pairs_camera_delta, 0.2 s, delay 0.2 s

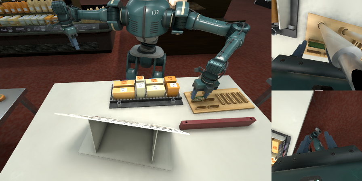R -392 -288 783, 3 69 73, -67 -53 53, 49. L 363 36 693, 3 69 73, 100 -8 4, 64. Base. Camera 595, -2 -69 -73

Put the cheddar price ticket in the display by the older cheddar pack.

R: position x=+0 y=+0 z=+0 | L: position x=+0 y=+6 z=+6 rotation rx=-0.1 ry=+0.1 rz=+0.2 | base forward=+0 left=+0 turn_left=+0.0
